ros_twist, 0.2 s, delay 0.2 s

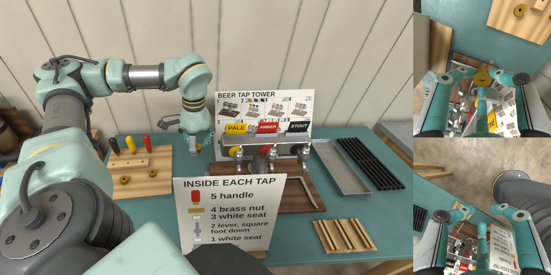R 396 -258 370, 0 0 -100, -79 62 0, 35, tips 0 -25 147, 22 13 147, -22 13 146. L 372 396 234, 0 0 -100, -16 99 0, 30, tips 0 23 146, 20 -11 146, -20 -12 146. Base. Head 45 42. Camera 84 60 670, 52 52 -67, 71 -71 0

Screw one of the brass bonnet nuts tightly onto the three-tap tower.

right_twist: {linear: {x: 0.000, y: 0.000, z: 0.000}, angular: {x: 0.00, y: 0.00, z: 0.00}}
right_gripper: {position: 0.035}
right_thumb: {thumb_x: 0.000, thumb_y: 0.000, thumb_z: 0.000}
right_index: {index_x: 0.000, index_y: 0.000, index_z: 0.000}
right_middle: {middle_x: 0.000, middle_y: 0.000, middle_z: 0.000}
left_twist: {linear: {x: 0.151, y: -0.141, z: 0.093}, angular: {x: -0.02, y: -0.02, z: 0.52}}
left_gripper: {position: 0.015}
left_thumb: {thumb_x: 0.000, thumb_y: 0.000, thumb_z: 0.000}
left_index: {index_x: 0.000, index_y: 0.000, index_z: 0.000}
left_middle: {middle_x: 0.000, middle_y: 0.000, middle_z: 0.000}
cmd_vel: {linear: {x: 0.000, y: 0.000}, angular: {z: 0.00}}
head: {pan: 0.00, tilt: 0.00}
